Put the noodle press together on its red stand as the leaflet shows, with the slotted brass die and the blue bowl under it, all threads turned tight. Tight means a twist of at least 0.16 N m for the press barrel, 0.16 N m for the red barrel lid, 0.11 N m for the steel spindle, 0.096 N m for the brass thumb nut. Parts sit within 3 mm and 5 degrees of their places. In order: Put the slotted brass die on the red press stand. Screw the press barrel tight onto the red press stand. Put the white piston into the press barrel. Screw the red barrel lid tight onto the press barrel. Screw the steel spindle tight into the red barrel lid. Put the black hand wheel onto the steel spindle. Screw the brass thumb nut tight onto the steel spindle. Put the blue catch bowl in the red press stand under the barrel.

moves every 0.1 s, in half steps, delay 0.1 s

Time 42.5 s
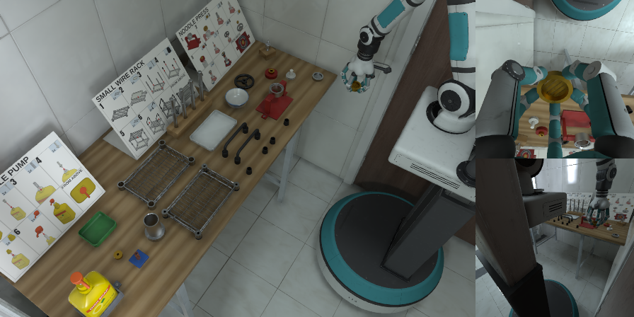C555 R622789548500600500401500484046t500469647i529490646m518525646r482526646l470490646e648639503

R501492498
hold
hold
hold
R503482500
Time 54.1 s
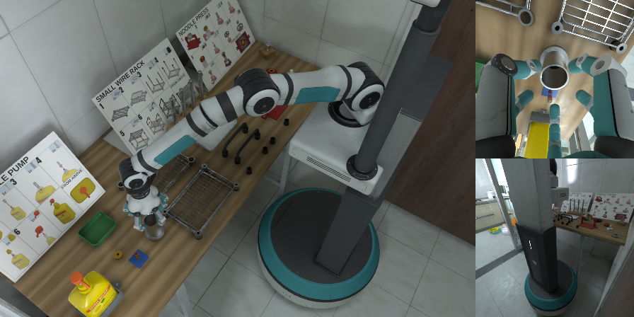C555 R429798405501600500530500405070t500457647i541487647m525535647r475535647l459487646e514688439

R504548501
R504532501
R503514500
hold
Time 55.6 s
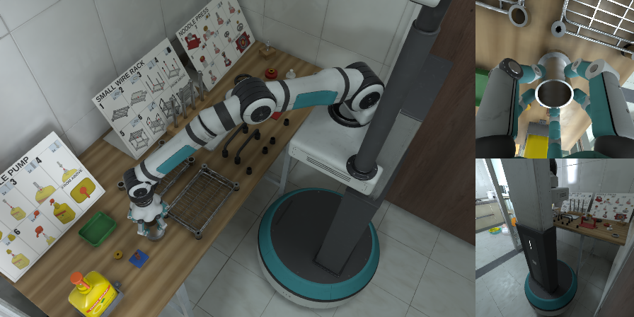C555 R429808405500600500530500405052t500467647i532490647m520528647r479528647l466489646e512695438

Rt500501500i495502500m497496500r503496500l504501500
Ri500501500m500499500r501500500l504501500
Rt500503499i498501499m499498499r502498499l501500500
Rt500511496i488504495m493490495r508489495l510504496
Rt500518492i478507489m486481489r514481489l520507490
Rt500521490i473509485m483476485r517476485l526508486
R503492500m483477486
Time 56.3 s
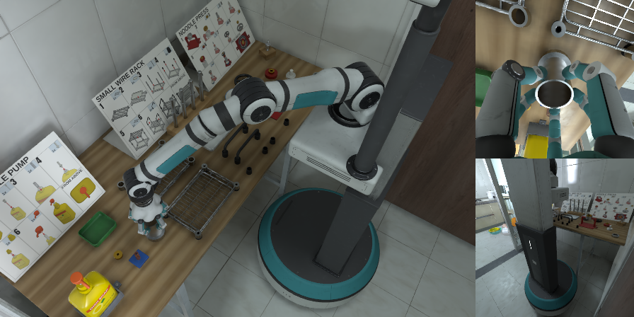C555 R429808405500600500530500405046t500470647i529491646m518525646r481526647l470491646e512695438

R503468500
R506440505
R524420530
R547416559
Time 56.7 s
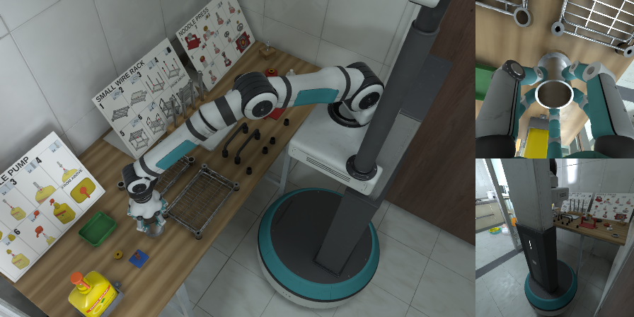C555 R430800406499600500530500405045t500470646i528491646m518525646r481525646l470490646e513690438

R561420580
R568434588
R574456593
R577474599
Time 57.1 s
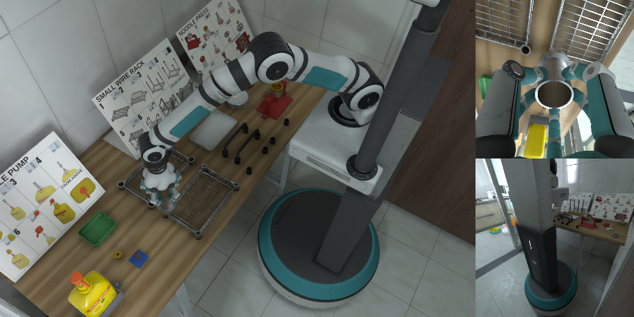C555 R442786423499600500530500405045t500470646i528491646m518525646r481525646l470490646e522666447

R577482601501498498500
R577484601
R579486600i474508486m484478486r518478485l524509487
R579486600
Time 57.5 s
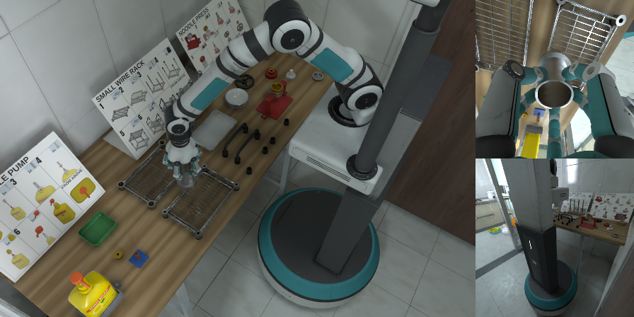C555 R459783445499600500531500405045t500470646i528491646m518525646r481525646l470490646e531651457

R579486600
R579486600
R579486600
R579484600
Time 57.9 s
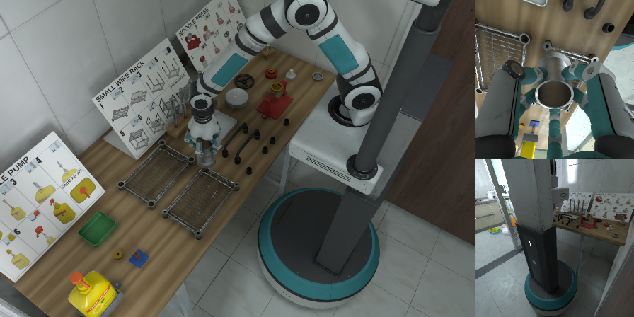C555 R475781467499600500531500405045t500470646i528490646m518524646r481525646l470491646e542642468

R577484601501498498500
R577486601
R577486601
R579486600
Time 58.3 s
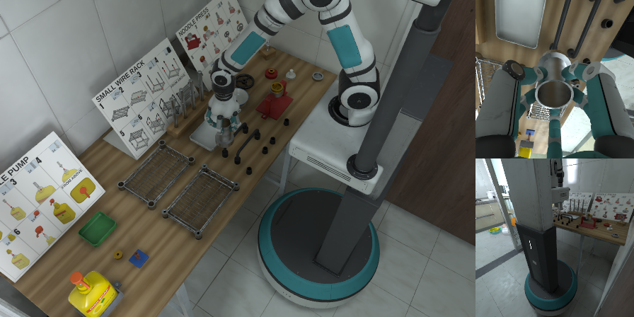C555 R492778489499600500532500405045t500470646i528490646m518524646r482525646l470491646e552635477

R579486600
R577486601
R577486601
R577486601
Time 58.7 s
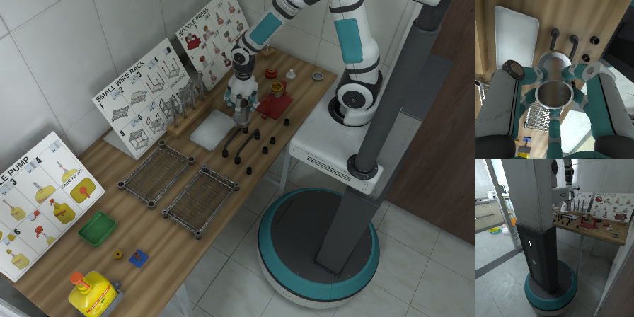C555 R508776511499600500532500405045t500470646i528490646m518524646r482525646l470491646e562632484

R577486601501498498500
R576486603
R576486603
R577488601
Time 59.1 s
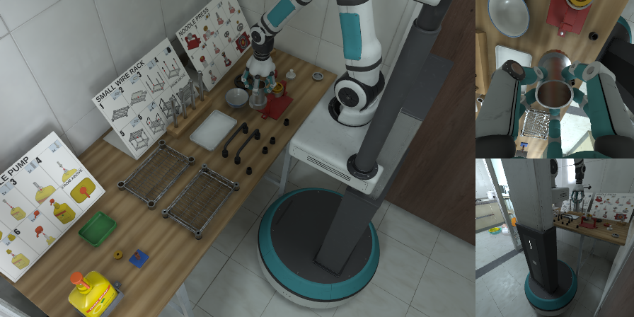C555 R525774533499600499532500405045t500470646i528490646m518524646r482525646l470491646e570631490

R577490599i475508487m482479486r517478486
R571494594
R556496574
R540498553
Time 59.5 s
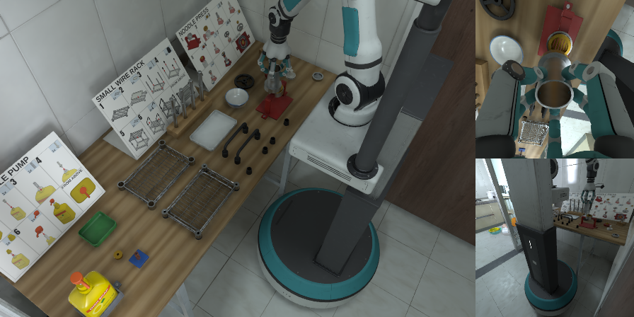C555 R540773553499600500532500405045t500470646i528491646m518525646r481525646l470491646e575632497

R520496529
hold
hold
R501496498
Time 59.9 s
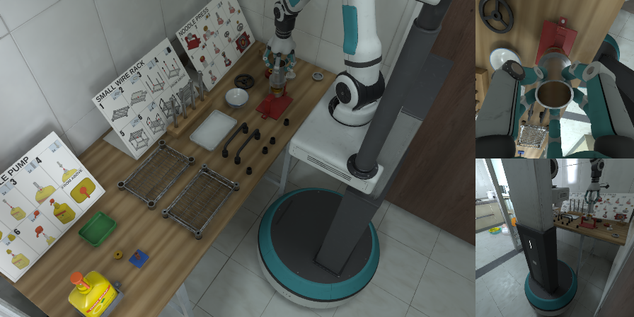C555 R544773559500600500533500405045t500470646i528491646m518525646r481525646l470491646e576633501

hold
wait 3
R501498498
hold
R501496498
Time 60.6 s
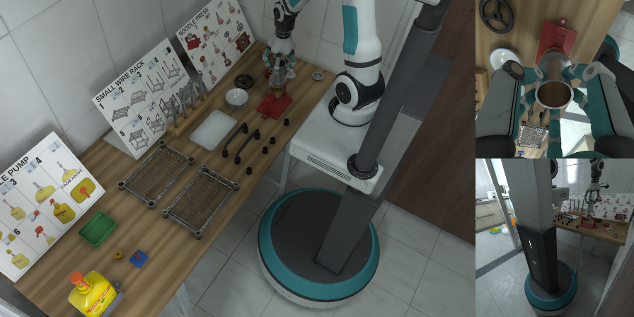C555 R544773559500600500533500405045t500470646i528491646m518525646r481525646l470491646e576633501

hold
R503504500
R503518500
R502526501
R502522501
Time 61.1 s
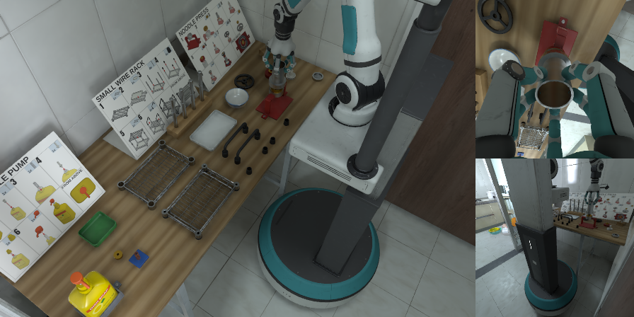C555 R544775559500600500533500405045t500470646i528491646m518525646r481525646l470491646e575634503

R503518500
R503514497500498500500
R501512498
R500512500
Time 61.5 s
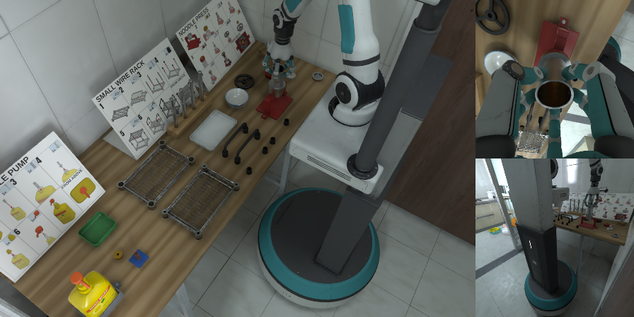C555 R544781559500600500533500406045t500470646i528491646m518525646r481525646l470491646e573636506

R501510498
hold
hold
R503498500500534500500
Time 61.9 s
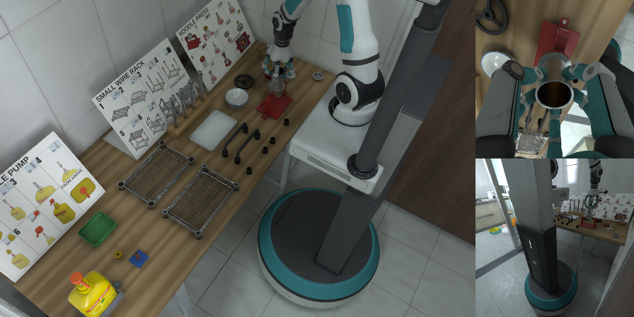C555 R543783559500600500533500406045t500470646i528491646m518525646r481525646l470491645e572637508

R503498500500568500500
R503498500502590501500
R503498500502600501500
R504498498499604502500
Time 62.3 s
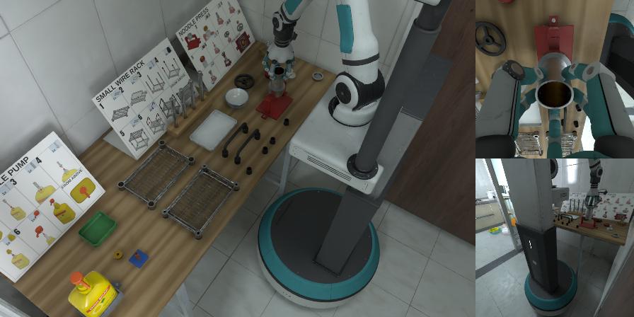C555 R544783559500600500491500400045t500470646i528491646m518525646r481526646l470491646e572637508

R504498498499604502500
R503498497500604500500
R503498497500604500500
R503498497500604500500
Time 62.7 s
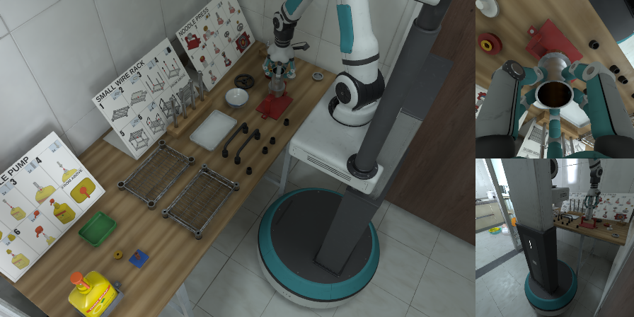C555 R544783559500600500423500436045t500470646i528491646m518525646r481525646l470491646e572637508

R503498497500606500500
R503498497500606500500
R503498497499604502500
R503498497499604502500
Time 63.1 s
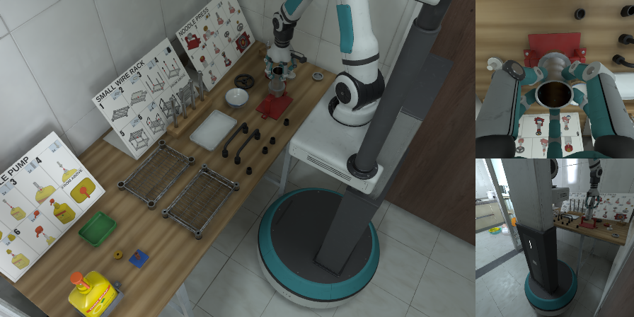C555 R543783559500600500400500510045t500470646i528491646m518525646r481526646l470491646e572636508

R503498497500604500500
R503498497500604500500
R503498497500604500500
R503498497500606500500
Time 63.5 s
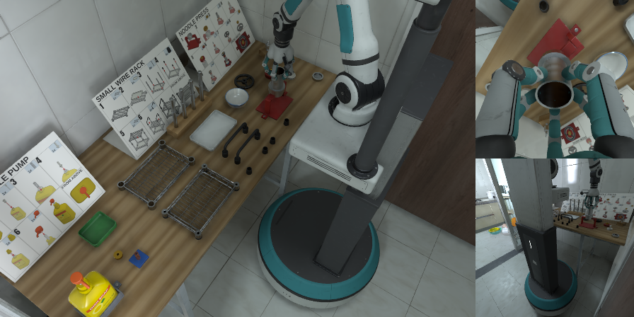C555 R543783559500600500436500577045t500470646i528491646m518525646r481526646l470491645e572637508

R503498497500606500500
R503498497500604500500i475509487l524507488
R501498498499604502500
R501498498499604502500
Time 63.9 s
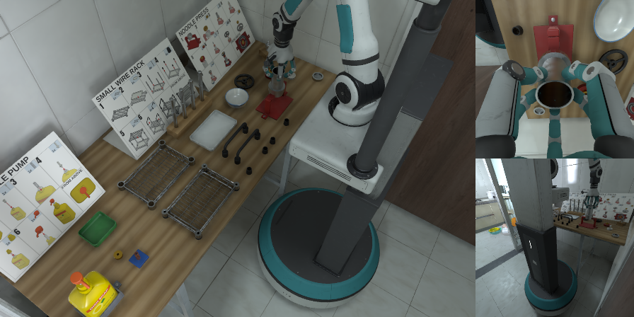C555 R543783559500600501510500599045t500470646i528491646m518525646r482526646l470491645e572637508

R501498498500604500500
R501498498500604500500
R501498498500606500500
R501498498500606500500
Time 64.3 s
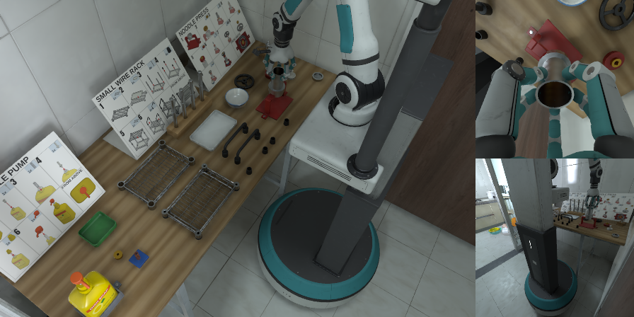C555 R543783559500600500578500563045t500470646i528491646m518525646r481526646l470491646e572637508

R501498498500604500500
R501498498500604500500
R501496498500604500500
R501496498500604500500
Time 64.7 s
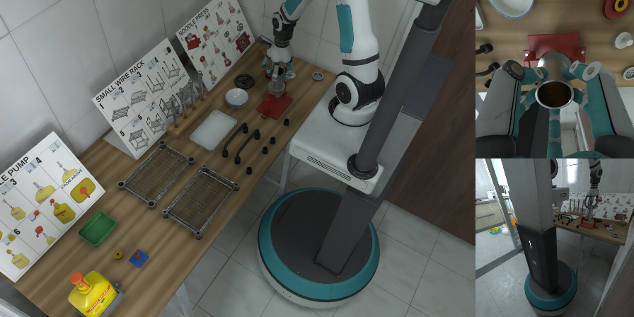C555 R543783559500600500599500489045t500470646i528491646m518525646r481526646l470491646e572637508

R503498500500606500500
R503498500500586500500
R501496498502544501500
hold
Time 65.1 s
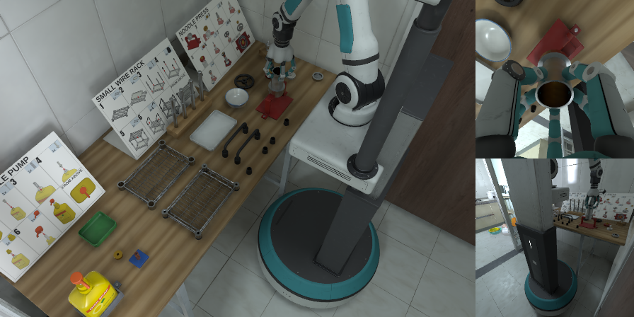C555 R543783559500600500566500425045t500470646i528491646m518525646r481525646l470491646e572637508

hold
Rt500516493i479507490m485482489r515482489l520507491
R501500498t500506498i492503497m494493497r506493497l508503497
R501500498500498500500t500499500i500500501m500500501r500500501l500500501
Ri501500500m501500500r499500500l499500500
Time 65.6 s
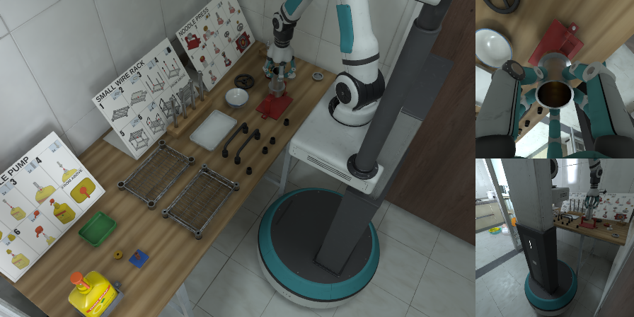C555 R543783559500600501563501422047t500469647i529491646m518526647r481526647l470491646e572637508

R501500498499494502500t500499500m500500499
R501500498499484502500i500500499m500500499r500500499l500500499
R501500498500460500500t500498499i502499499m501502499r499502499l498499499
R501500498500432500500t500496499i503498499m502503499r498504499l496499499
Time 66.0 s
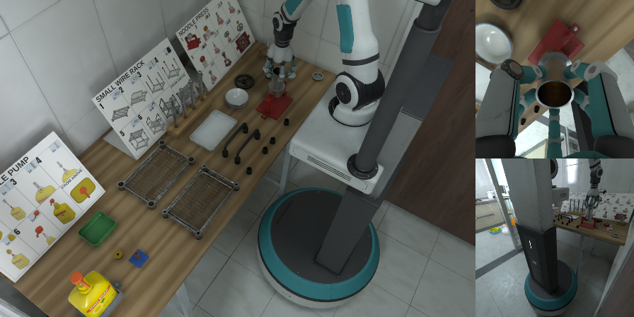C555 R543783559500600500570500428050t500467647i531491647m519527647r480527647l468490646e572637508

R501498498500412500500t500496500i504498500m502503500r498503500l496499500
R503498500500402500500t500498500i502499500m501502500l498500500
R501498498500398500500m501501501l500500501
R501498498500396500500t500499500
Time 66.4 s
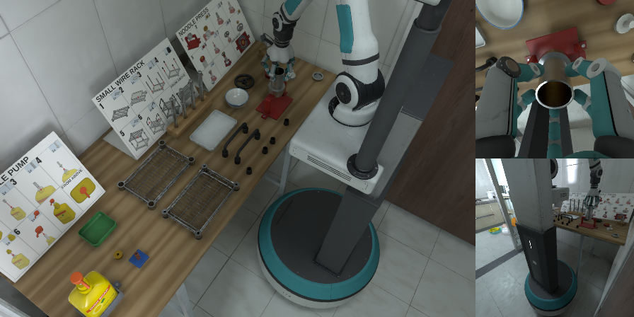C555 R543783559500600500599500487057t500464646i534489646m521530646r478530646l465489645e572637508

R501498498502396501500i501500500l500500501
R503498500502396501500
R504498498500398500500
R504500498498398499500
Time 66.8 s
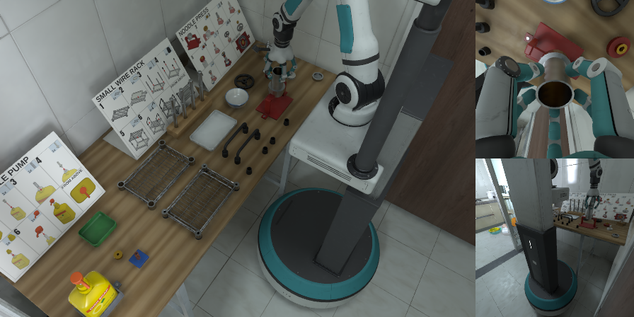C555 R543783559500600501579500561058t500463646i535489646m522530647r478530646l465489647e572637508

R503500500500396500500
R500498500500396500500
R501498498500396500500
R501498498500396500500
